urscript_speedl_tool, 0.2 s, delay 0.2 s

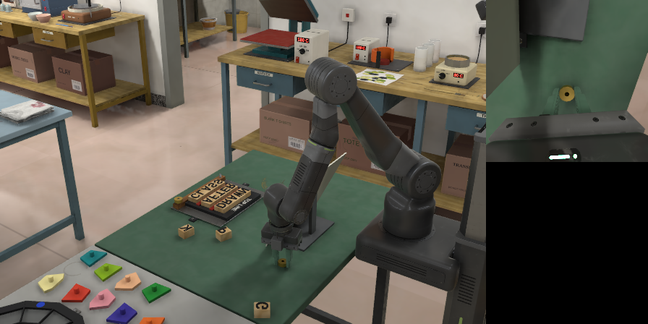R 95 1009 1407, 5 99 9, 91 0 -41, 28. Base. Camera 1024, -1 43 90, 100 2 0

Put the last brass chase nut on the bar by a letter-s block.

speedl(in_tool([0.004, -0.003, -0.054, 0.00, 0.00, 0.00]), a=5)
rq_move(213)
set_base([0.000, 0.000, 0.00])
